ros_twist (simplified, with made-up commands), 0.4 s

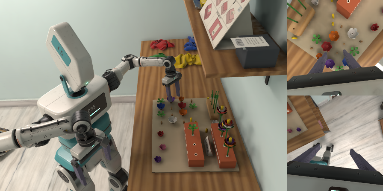R 383 -217 340, 0 0 -100, 0 -100 0, 128. L 271 567 121, 14 -3 -99, -19 -98 0, 68. Base. Camera 945 -559 1164, -50 61 -61, 80 59 -8

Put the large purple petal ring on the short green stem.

right_twist: {linear: {x: 0.000, y: 0.000, z: 0.000}, angular: {x: 0.00, y: 0.00, z: 0.00}}
right_gripper: {position: 0.128}
left_twist: {linear: {x: -0.141, y: 0.114, z: -0.068}, angular: {x: 0.00, y: 0.00, z: 0.00}}
left_gripper: {position: 0.068}
cmd_vel: {linear: {x: 0.000, y: 0.000}, angular: {z: 0.000}}
